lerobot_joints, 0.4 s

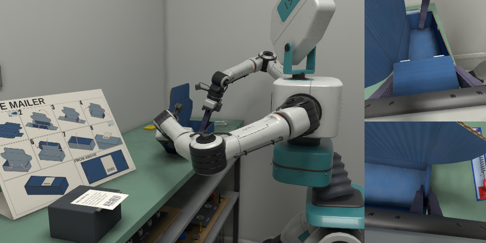R joints 128 45 -124 116 -88 67 64, 487 -210 884, 34 -2 -94, 5 -100 4, 10. L joints 70 51 -71 103 -63 54 -48, 473 45 878, 5 -82 -57, -100 -6 0, 120. Torso joints 241. Base. Camera 20 1237 1249, 35 -91 -20, -93 -36 -1
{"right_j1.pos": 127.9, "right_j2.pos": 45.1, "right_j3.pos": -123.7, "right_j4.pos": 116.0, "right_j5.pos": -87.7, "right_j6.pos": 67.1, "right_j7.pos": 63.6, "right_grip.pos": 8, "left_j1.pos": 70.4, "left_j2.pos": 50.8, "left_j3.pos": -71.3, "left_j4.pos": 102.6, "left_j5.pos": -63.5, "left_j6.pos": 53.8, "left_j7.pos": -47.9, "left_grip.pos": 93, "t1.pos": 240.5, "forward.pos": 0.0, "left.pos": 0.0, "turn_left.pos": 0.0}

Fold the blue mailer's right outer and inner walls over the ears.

{"right_j1.pos": 127.6, "right_j2.pos": 42.6, "right_j3.pos": -124.2, "right_j4.pos": 115.2, "right_j5.pos": -87.8, "right_j6.pos": 68.8, "right_j7.pos": 65.4, "right_grip.pos": 27, "left_j1.pos": 70.4, "left_j2.pos": 50.7, "left_j3.pos": -71.3, "left_j4.pos": 102.7, "left_j5.pos": -63.5, "left_j6.pos": 53.7, "left_j7.pos": -47.9, "left_grip.pos": 86, "t1.pos": 240.9, "forward.pos": -0.1, "left.pos": 0.0, "turn_left.pos": 0.0}
